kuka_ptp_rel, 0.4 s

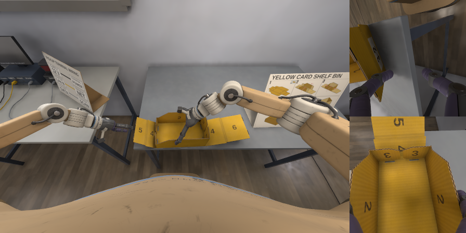R joints 60 21 -78 88 -55 -12 147, 382 -10 890, 5 57 -82, 100 -9 0, 126, tips 0 -95 132, 0 88 137. L joints 41 55 -64 87 -48 8 14, 383 254 843, 16 -61 -77, 13 79 -60, 50, tips 0 33 146, 0 -33 146. Torso joints 580. Base. Head 0 57. Camera 87 1 1436, 54 0 -84, 0 -100 0

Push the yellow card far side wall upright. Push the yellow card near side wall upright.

L: PTP_REL {A1 -0.12, A2 0.28, A3 0.12, A4 0.56, A5 0.02, A6 -0.14, A7 0.25}
L: GRIP(50.1)
